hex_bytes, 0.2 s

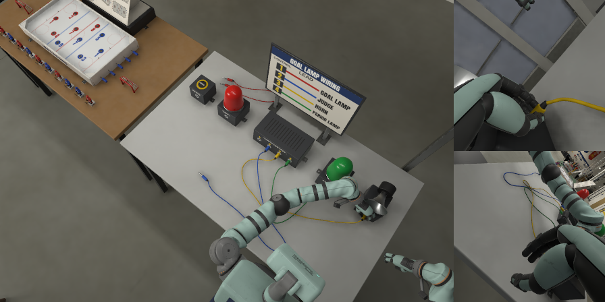R 607 1383 129, 2 100 4, -77 -1 63, 28, tips 13 19 104, 18 60 105, 4 60 106. L 566 1476 339, 24 96 -11, -74 26 61, 7, tips 17 -31 103, 19 -50 105, 3 -51 104. Base. Camera 1526, -2 91 41, 100 3 0

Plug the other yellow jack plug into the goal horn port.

7F9800804800800800A608008008008008008008008008008487E27F3800800800FFF800800800800800800800800800800800800
